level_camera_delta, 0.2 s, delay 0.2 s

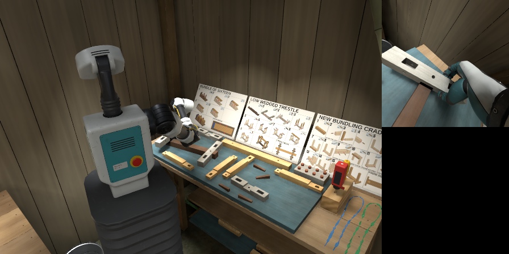R -173 866 1583, -4 100 -6, -84 0 54, 34, tips 14 22 124, 24 71 125, 6 71 125, -10 43 56, -22 41 51. Base. Camera 960, -3 47 88, 100 7 0

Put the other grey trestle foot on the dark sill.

R499508501500501500485t503537486i497480494m500481493r500499500l501500500 B500500500
